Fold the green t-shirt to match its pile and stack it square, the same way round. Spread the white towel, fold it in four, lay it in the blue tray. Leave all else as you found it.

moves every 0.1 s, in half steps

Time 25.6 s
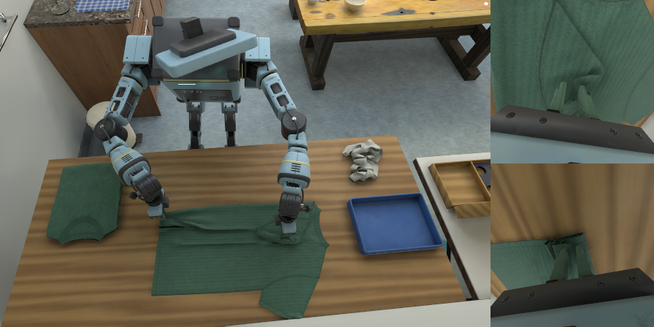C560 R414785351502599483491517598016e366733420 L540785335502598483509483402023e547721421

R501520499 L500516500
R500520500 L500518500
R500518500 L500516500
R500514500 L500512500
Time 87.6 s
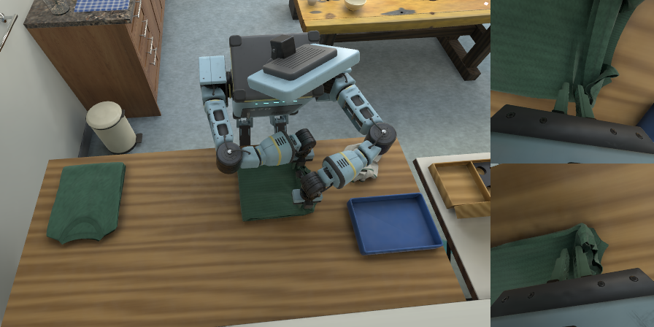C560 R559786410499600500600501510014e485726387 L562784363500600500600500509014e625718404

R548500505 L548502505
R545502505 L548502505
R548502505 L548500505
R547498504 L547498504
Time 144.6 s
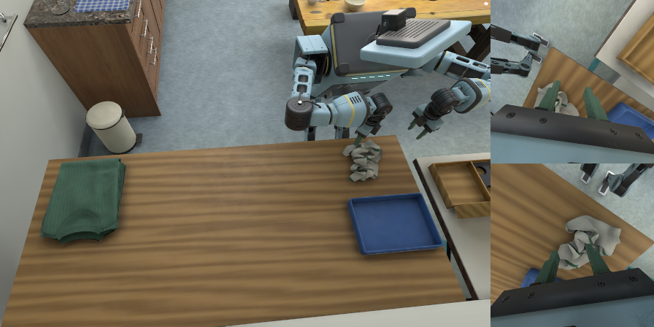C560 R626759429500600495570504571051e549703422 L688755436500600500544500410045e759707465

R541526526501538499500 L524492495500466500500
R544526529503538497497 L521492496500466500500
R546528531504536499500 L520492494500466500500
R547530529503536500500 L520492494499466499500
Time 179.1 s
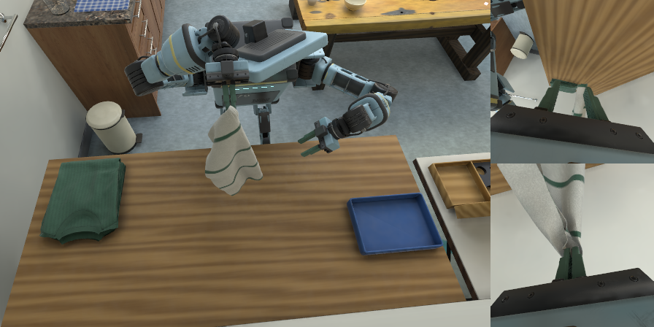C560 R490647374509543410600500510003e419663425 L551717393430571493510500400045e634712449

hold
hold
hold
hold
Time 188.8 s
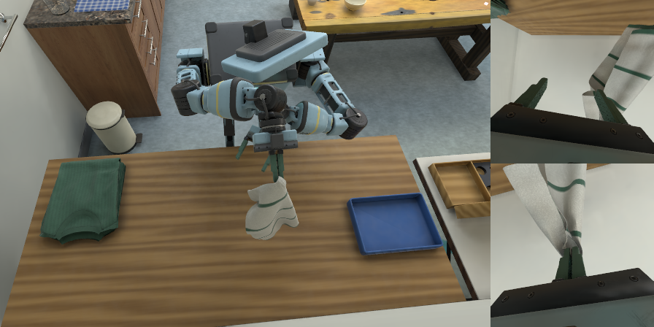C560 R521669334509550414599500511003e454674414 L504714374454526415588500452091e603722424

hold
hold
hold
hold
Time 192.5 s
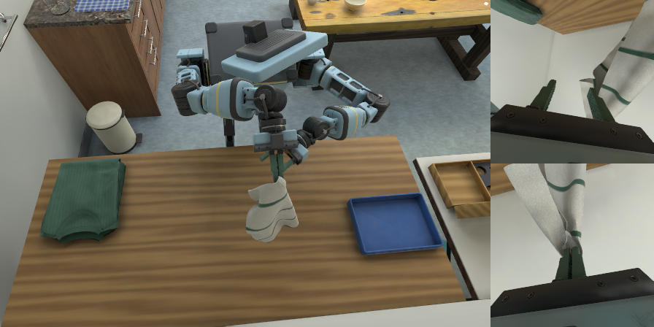C560 R521669334509550414599500511003e454674414 L519705367421516440561500420061e626713440

Re497496503 L514488477496514504500e503482503
L512490473499514504495
L511488466497514506500
L509492465496518504500
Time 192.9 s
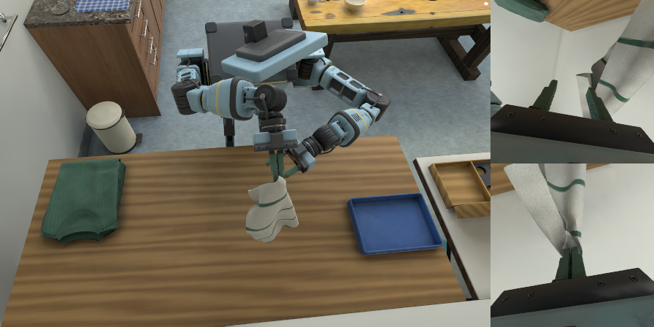C560 R521669334509550414599500511003e454674414 L522703361416512447553500415056e625715438

L508492472496516504500
L505494480497510503500
L503496491499504501500
L499498499500502500497
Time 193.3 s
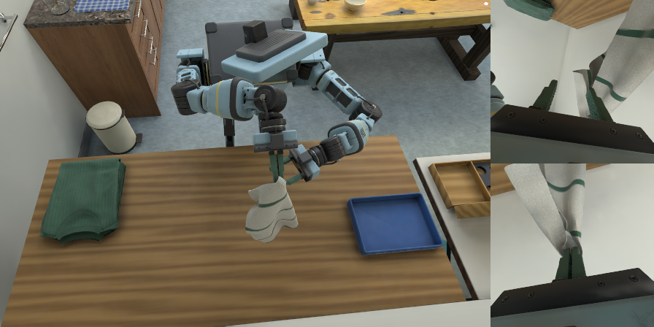C560 R521669334509550414599500511003e454674414 L523701356411509456545500411056e620723435

L500500500500500500497
hold
hold
hold
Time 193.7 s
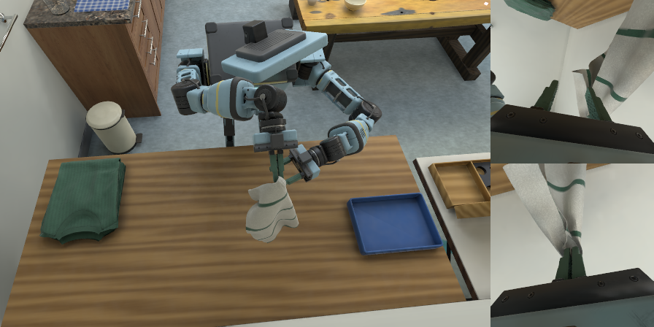C560 R521669334509550414599500511003e454674414 L523701356411509456545500410053e620723435

hold
hold
hold
hold
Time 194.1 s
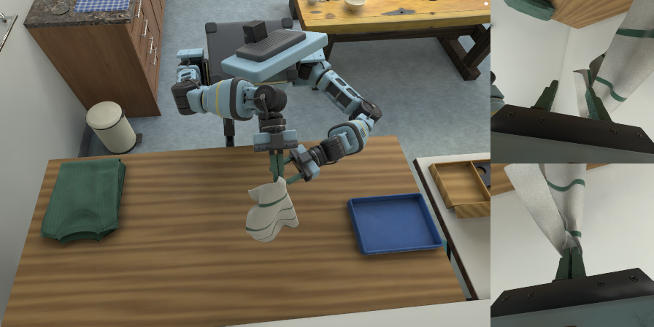C560 R521669334509550414599500511003e454674414 L523701356411509456545500411053e620723435

hold
hold
hold
L497500494
L496502487500500500496
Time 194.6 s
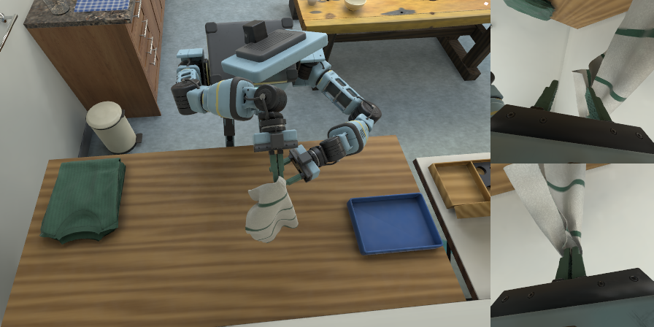C560 R521669334509550414599500511003e454674414 L523701355411509455545500411053e620723435

L491504480
L487506476500500500497
L483506478
L480504480
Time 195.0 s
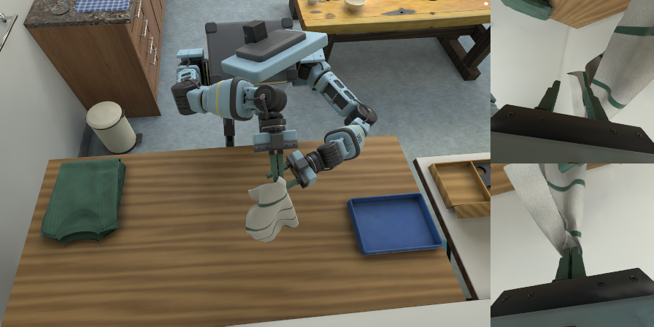C560 R521669334509550414599500511003e454674414 L521702350411509456544500410046e615724431

L477504483
L474502486
L473502490
L472502495
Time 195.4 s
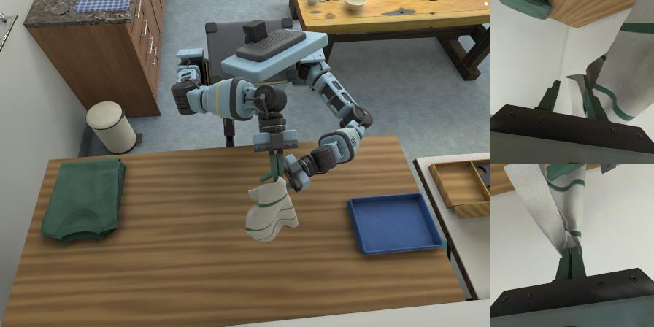C560 R521669334509550414599500511003e454674414 L514703347411509456545500410046e610724428

L470502499
L472500500
L477500500
L486500500
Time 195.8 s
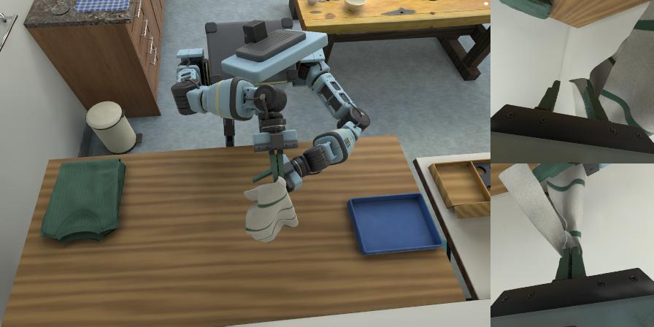C560 R521669334509550414599500511003e454674414 L509703347411509456545500410046e607723426

hold
hold
L500500500
hold
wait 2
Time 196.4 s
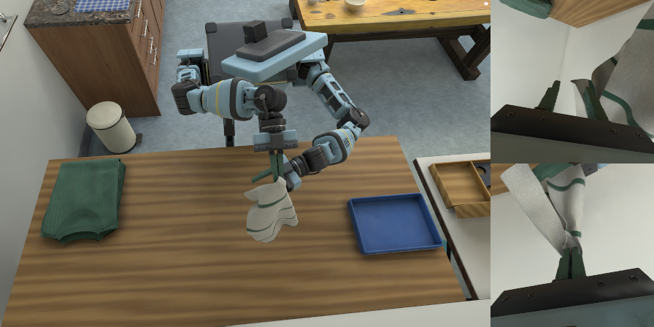C560 R521669334509550414599500511003e454674414 L508703347411509455545500411046e606723426

hold
hold
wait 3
L500500500500500500460
L500500500500500500460
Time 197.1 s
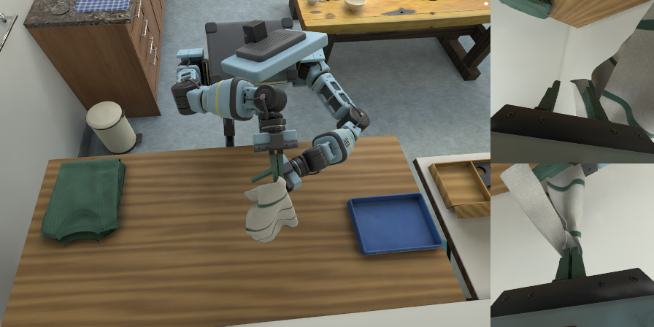C560 R521669334509550414599500511003e454674414 L508703347411509456545500411046e606723426

L500500500500500500460
L500500500500500500472
hold
hold
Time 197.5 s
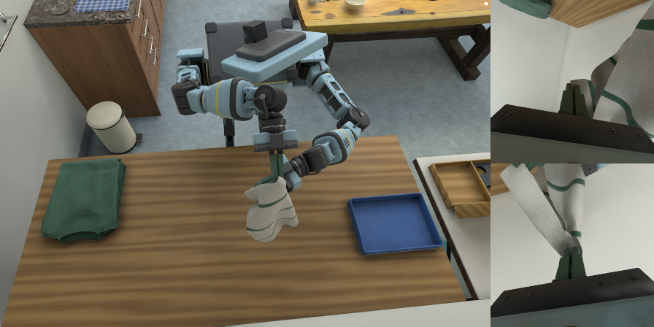C560 R521669334509550414599500511003e454674414 L508703347411509456545500411002e606723426

hold
hold
hold
hold
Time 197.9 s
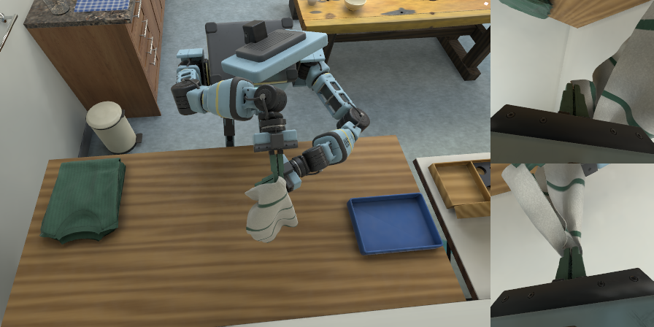C560 R521669334509550414599500511003e454674414 L508703347411509456545500411002e606723426

hold
hold
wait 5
R493502499500500497500 L507498501501500496500
R484504499501500496500 L517496503503500491500e514474505
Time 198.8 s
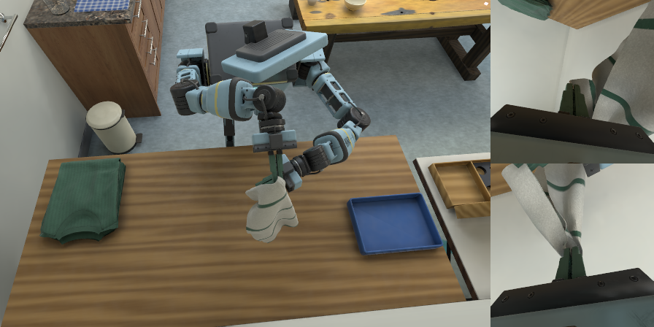C560 R520670334510550414599499511003e453674414 L509703347411511456545499411002e607723426

R475506497504498496500 L527492504504500484500
R470508496506498494500 L533490504505498480500
R466510495506500491500 L537488502505498477500
R465510496506500491500 L537488502507500476500
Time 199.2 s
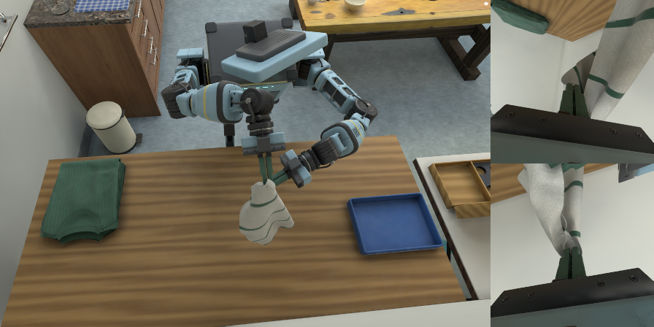C560 R513672333513553416599493511003e446676412 L517701348414526455545496411002e611714428

R465510496506500491500 L535488501505500474500
R467510496506500491500 L531486502505498474500
R470510496506500491500 L525484500504496473500
R472508497504500493500 L518486498500496475500
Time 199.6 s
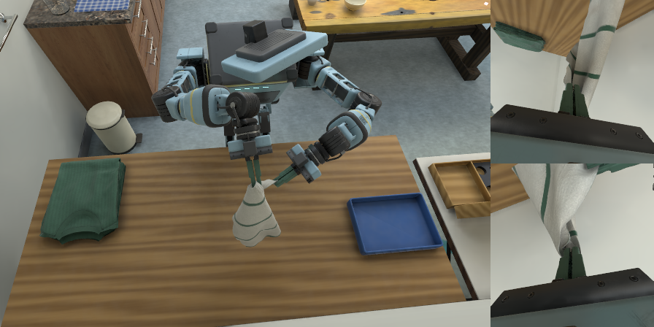C560 R507674333516555418599487511003e438679411 L523698348421542456545491411002e611704429

R473510499504500496500 L514484497495494476500
R476510499504498496500e472504500 L513482496493492476500e493452507
R476510499504498496500 L511482494490492476500
R476508499504500496500 L510482493490492476500
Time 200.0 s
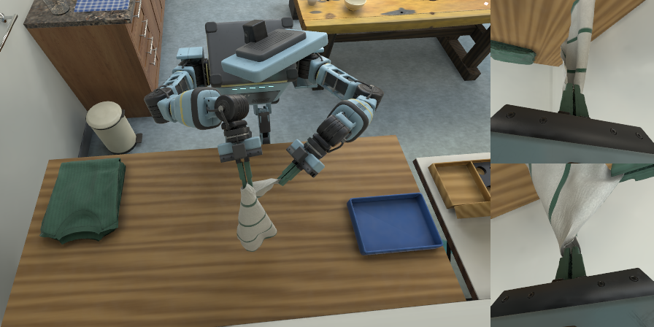C560 R501676332519557420598483511003e432680411 L526694347432553449547478415002e609694430

R479510499503500497500 L511484491490492476500
R479508499503500497500 L513482490490490476500
R480508500504498496500 L511482489490490476500
R480508500504498496500 L510482487490492476500
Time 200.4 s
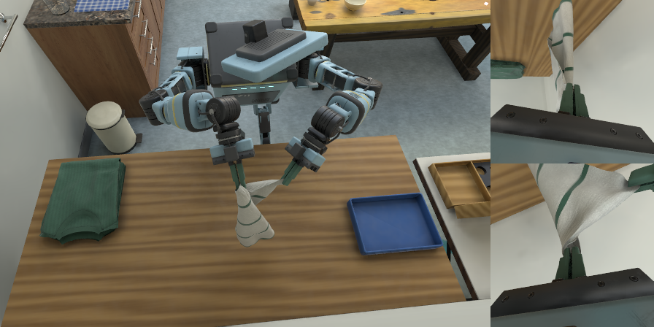C560 R496678332522559422597479511003e427682411 L528690345448561440547461421002e605687431

R480510497503500497500 L511480486490492476500
R483510497504500499500 L511480486490492476500
R484508499506500497500 L510480484490492476500
R486508500504500496500 L510482484490492476500
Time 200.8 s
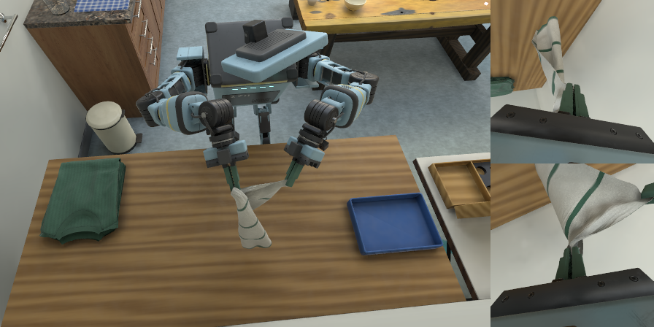C560 R492680332523561424597477511003e424684411 L531686342463564432543447427002e600680431

R490508502503500497500 L507480484490490476500e468466505
R492508500503500497500 L505480483490490476500
R493506501503500497500 L504484487493494482500
L503490491496496490500
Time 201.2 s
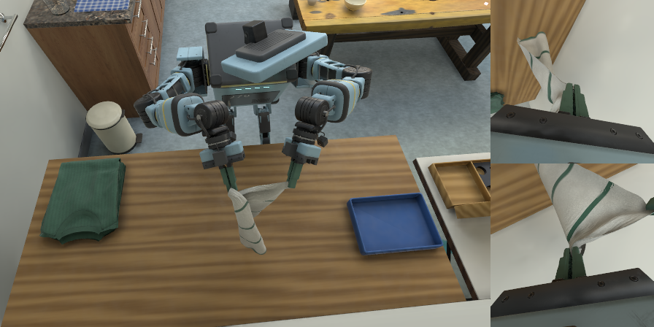C560 R490682332525562426596474510003e422686411 L531682338477564427538437433002e593675432

R500502500 L504496496499498496500
hold
hold
hold
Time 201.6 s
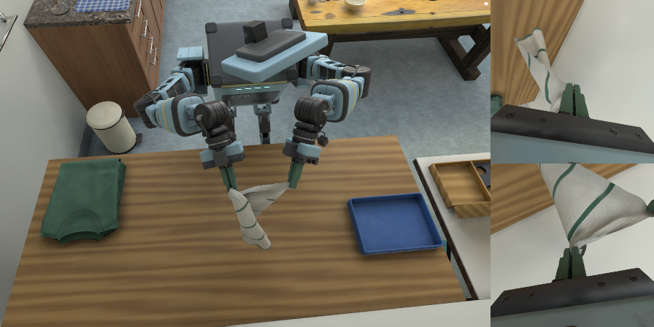C560 R490682332525562426596474510003e422686411 L532682338478564427538436433002e592674432

hold
hold
L500500500
hold
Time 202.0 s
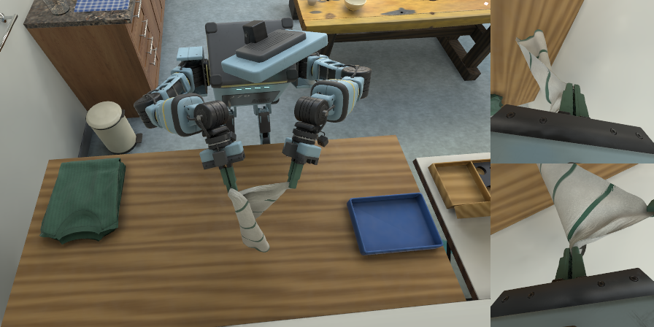C560 R490682332525562426596474510003e422686411 L532682338478564427538436433002e592674432

hold
hold
hold
hold
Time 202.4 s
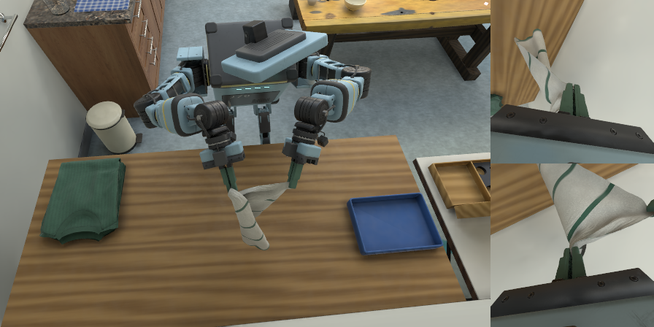C560 R490682332525562426596474510003e422686411 L532682338478564427538436433002e592674432

hold
hold
hold
hold
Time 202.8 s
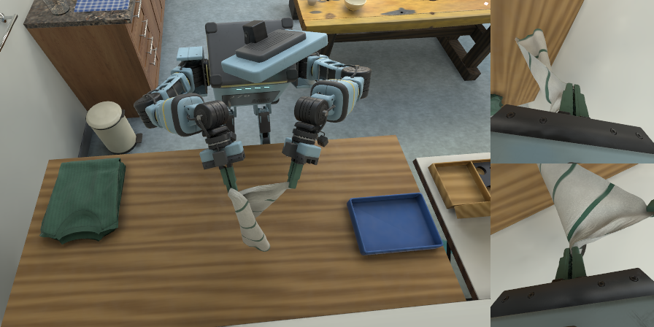C560 R490682332525562426596474510003e422686411 L532682338478564427538436433002e592674432

hold
hold
hold
hold
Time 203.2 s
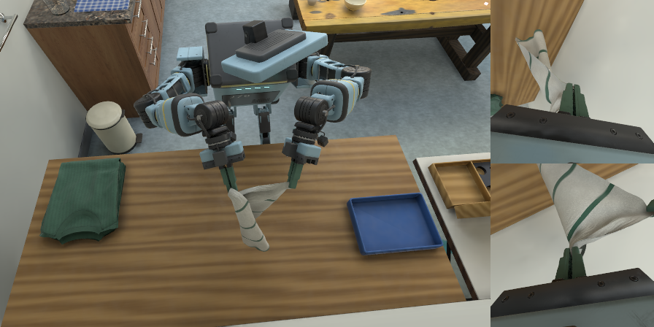C560 R490682332525562426596474510003e422686411 L532682338478564427538436433002e592674432

hold
hold
hold
hold
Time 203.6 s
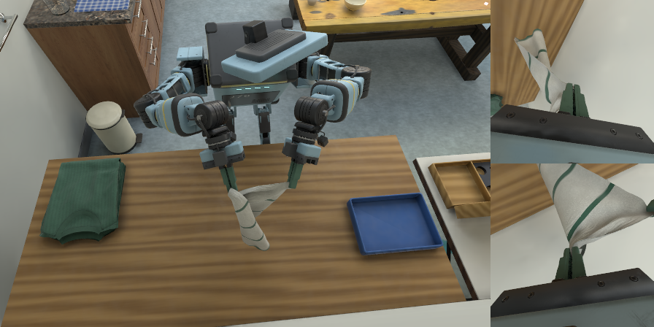C560 R490682332525562426596474510003e422686411 L532682338478564427538436433002e592674432

R500500500500500500527
hold
hold
hold
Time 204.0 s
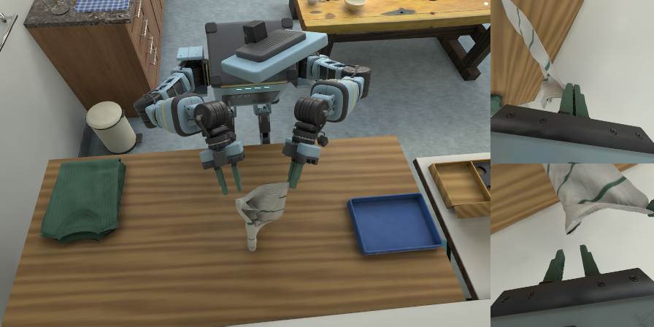C560 R490682332525562426596474510030e422686411 L532682338478564427538436433002e592674432

R500500500500500500519
R499496504
R496490510
R496490513
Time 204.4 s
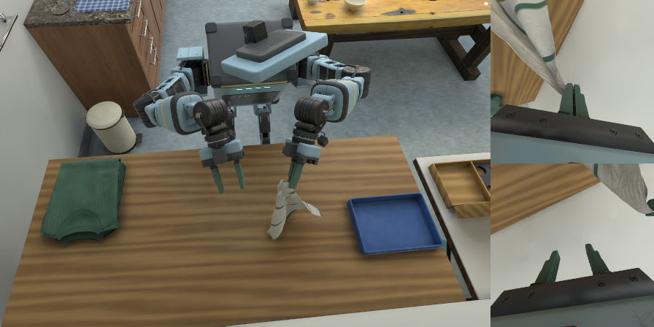C560 R490680333525562426596474510049e421685411 L532682338478564427538436433002e592674432

hold
hold
hold
hold
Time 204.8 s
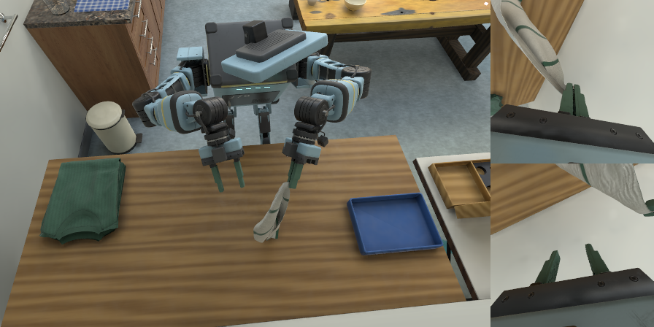C560 R490680334525562426596474510049e421685411 L532682338478564427538436433002e592674432

hold
hold
hold
hold
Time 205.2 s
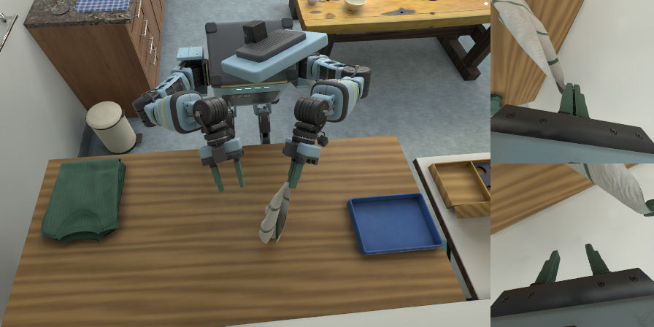C560 R490680334525562426596474510049e421685411 L532682338478564427538436433002e592674432

R490500504499494501503e483498506 L500496500499500499500
R480500512493490504510 L500492500
R466500517490484507500 L496486501497500500500
R461504523487480510506 L496482501497498500500
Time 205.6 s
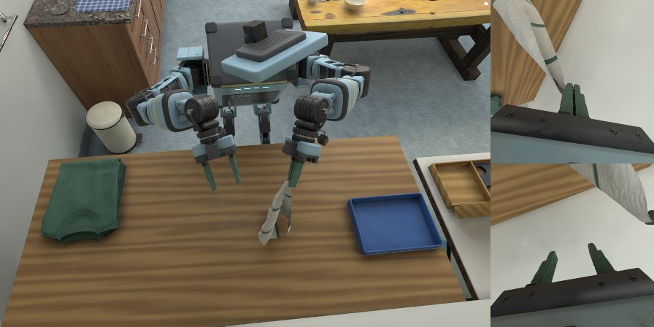C560 R484680337529559425596479521065e414686413 L532679338479563426538435434002e592673432

R456508525485478510500 L497480500497498500500
R459510525486476509507 L497480500
R462514524487476510500 L497480500497498500500
R468516524486478511506 L497480500496498499500
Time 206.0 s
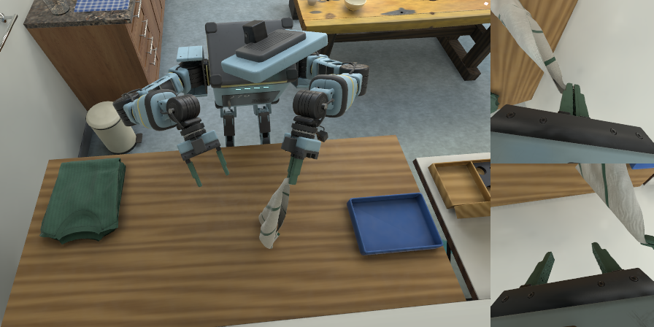C560 R476683343538554425591490539078e400693418 L531675338480562424539434436002e590672432

R473518522486478511500 L499480501
R478520520487478510504 L499480501497500500500
R482524521489476503500e456526527 L497480500497498500500
R485528521489474497504 L494480500497498500500
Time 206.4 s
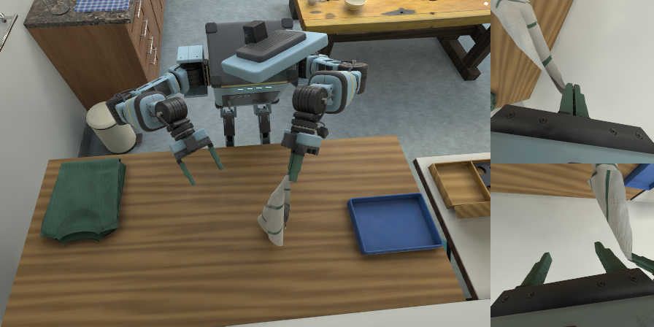C560 R471688347549548427583499556086e390699423 L530671338481561423539433437002e588670433

R486536520490474493500 L496478501496498499500
R489542520490474490504 L497478500
R492552520493476490500 L497480500497500500500e492486506
R492556520493476490503 L496480501496500501500
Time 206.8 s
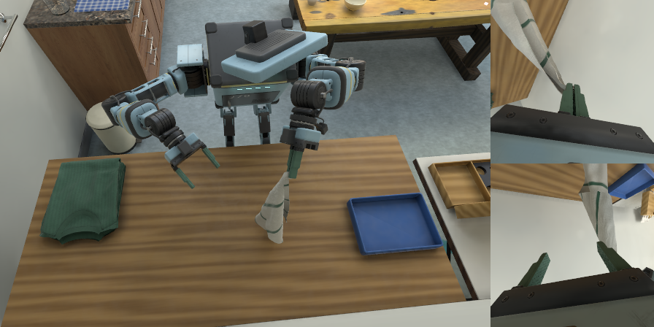C560 R469698352565540435571498571093e380709430 L530666339481559421539431439002e586668433

R493558518491478492500 L496480501497498500500
R495560517491478492503 L496484499497498500500
R496560516493480493500 L497482500497498500500
R499562513493480493500 L497484500497498500500
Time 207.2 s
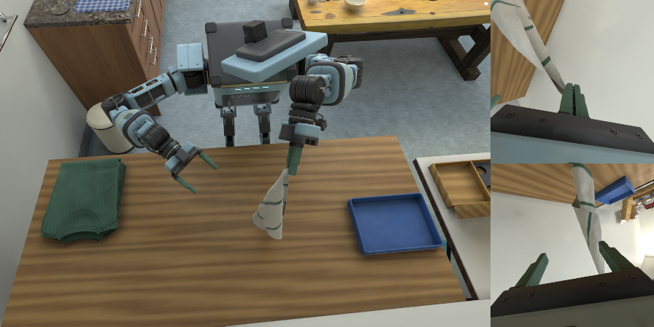C560 R468712356577532445558499581096e375718438 L529662339482557420540430441002e584666434

R499562513493480493500 L496484501
R499558510496482493503e490528518 L496486501497500500500
R500544508496488496500 L497488500
R500526506497492497500 L500492500499500499500
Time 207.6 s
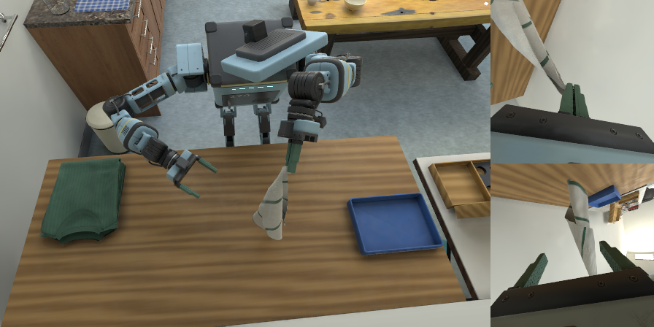C560 R468723358584526453549500587099e373724441 L528659339483556419540429442002e583665435

R501514504499496499500
L500498500
hold
hold
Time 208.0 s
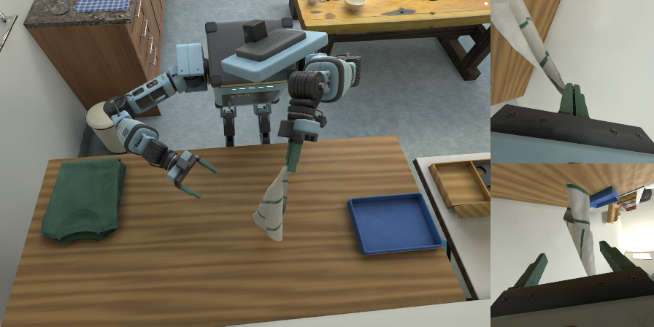C560 R468724358585526454548500588099e373725442 L528659339483556419540429442002e582665435

hold
hold
R503500500
hold
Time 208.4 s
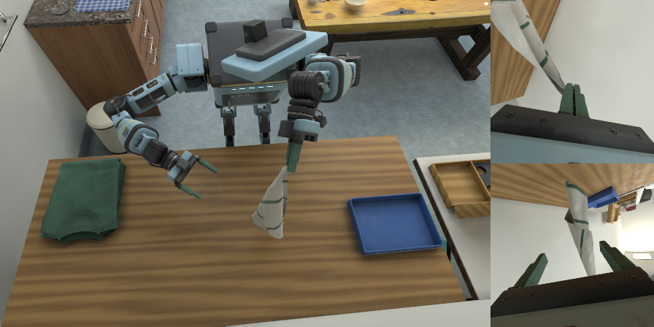C560 R468724358585526454548500588099e373725442 L528659339483556419540429442002e582665435

hold
hold
hold
hold
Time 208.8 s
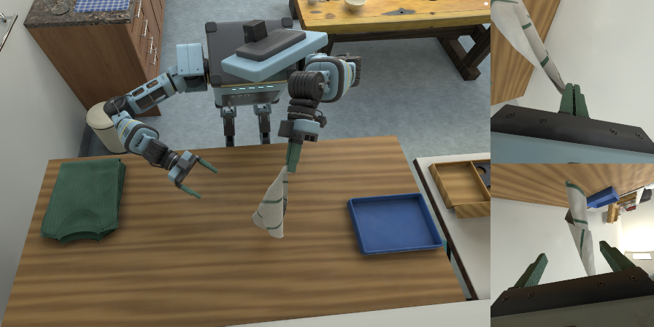C560 R468724358585526454548500588099e373725441 L528659339483556419540429442002e582665435

hold
hold
hold
hold
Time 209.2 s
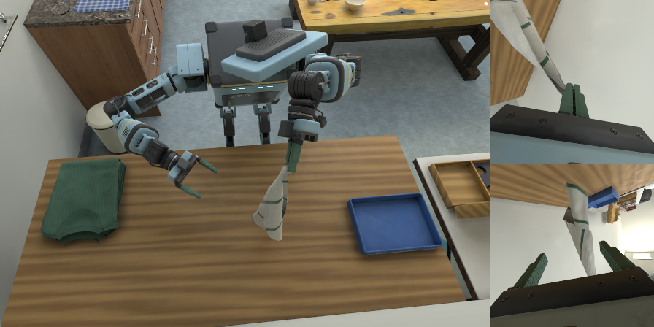C560 R468724358585526454548500588099e373725441 L528659339483556419540429442002e582665435

hold
hold
hold
hold
hold
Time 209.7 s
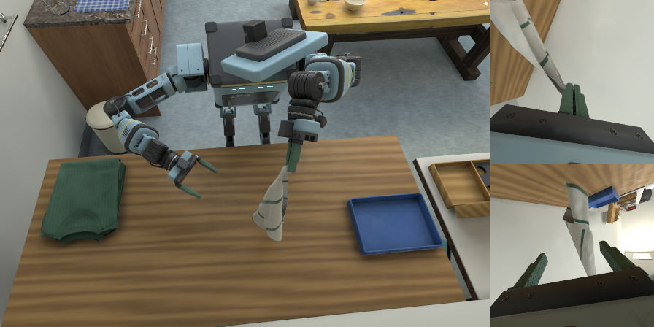C560 R468724358585526454548500588099e373725441 L528659339483556419540429442002e582665435

hold
hold
hold
hold
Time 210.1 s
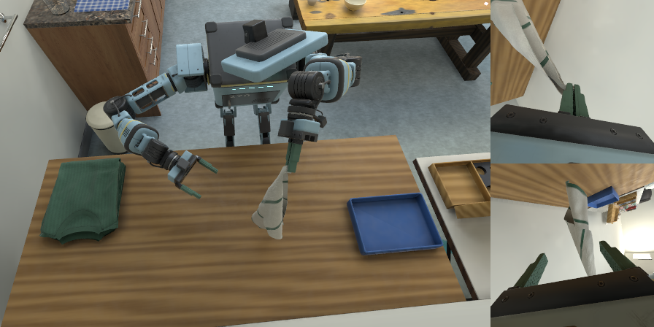C560 R468724358585526454548500588099e373725441 L528659339483556419540429442002e582665435

hold
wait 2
R501504504 L500504503504496504500
R501506507 L501508507509490508500
R503510511499502499500 L502514513513486513500
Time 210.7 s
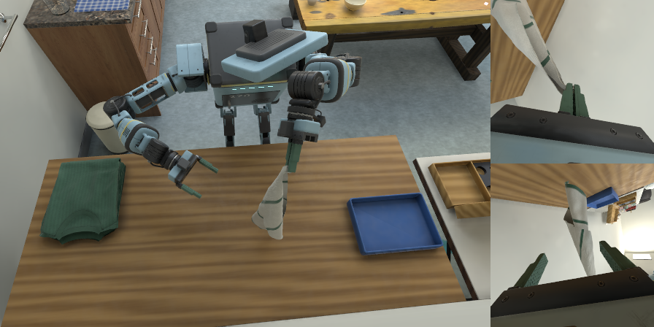C560 R468725359585526454548500588099e372725442 L528660339483557420543431442002e582665435

R506512514499502499497 L500518517517482517500
R507514515501502499500 L500520517519480518500
R506514514499504499500 L500518517520480517500
R506514514 L500518517521480518500
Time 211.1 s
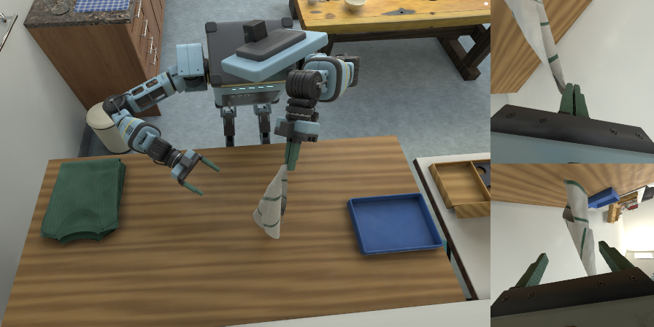C560 R470728363584524451550500587096e371725444 L528664343487567427561447441002e580665434

R507514513500502497500 L500518514520482520500
R509514514 L500516514520482520500
R510514513500502500500 L500516514519480518500
R509514511499504499497 L500514514517478517500
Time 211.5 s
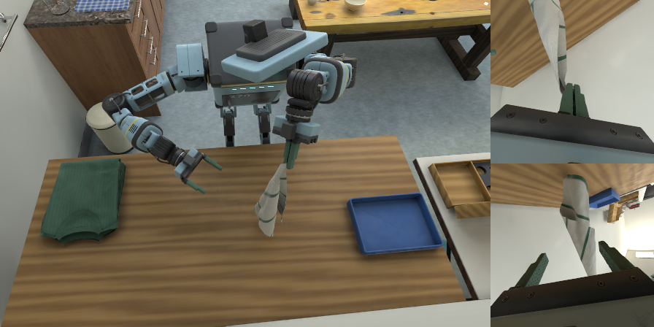C560 R471731366583523450551500586096e370725446 L528668347486575436576466444002e578665434

R509514511 L500514514517476517500
R511514511499502499500 L500512511514476517500
R511516511499504499500 L502512510513474515500e492494506
R513516510 L500512511511472514500e492494506
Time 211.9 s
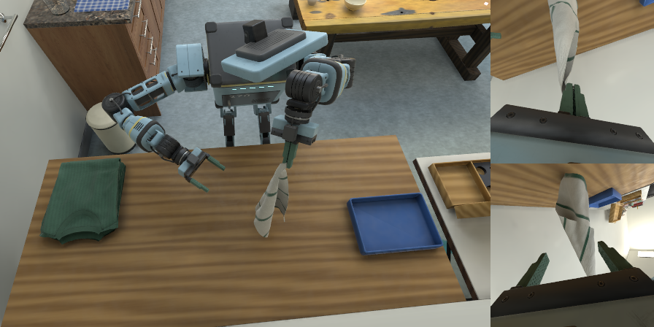C560 R474734368582521448554500584093e370726447 L528671349488581442588482457002e576665434

R514514511499502499497 L499508513510472513500
R516516510500502497500 L497510511511472514500
R516518510501504499500e506508494 L499512510511472514500
R516516510500504500500e504510496 L500510508511472514500
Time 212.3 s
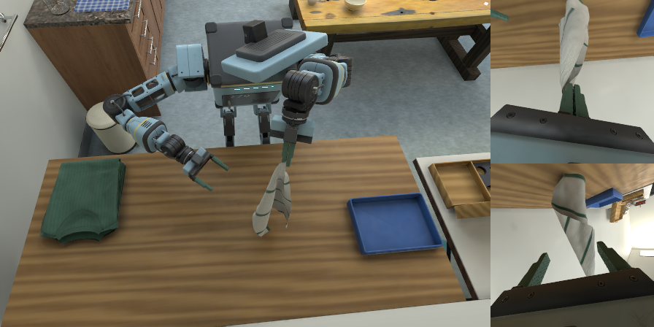C560 R477738371582520446555500583090e370727446 L528673352491584447597495476002e574665434

R514514508499502499497 L500508508510472515500
R517514508499502499500 L497510509510472515500
R517514508499502499500 L497510509511472514500
R516514507499504499500 L497508509511472514500
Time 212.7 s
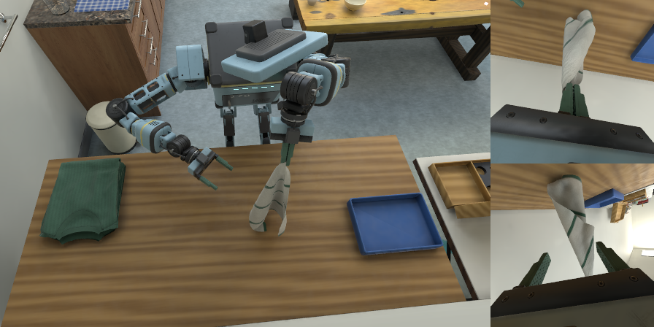C560 R480740372581519445556500583087e372732445 L528675353492587452600506495002e573665433

R514512508499504499497 L497506509511472514500
R514510508499502499500 L499506507511472514500
R513510507499502499500 L500504506509472514500
R513510507 L500504506507470513500
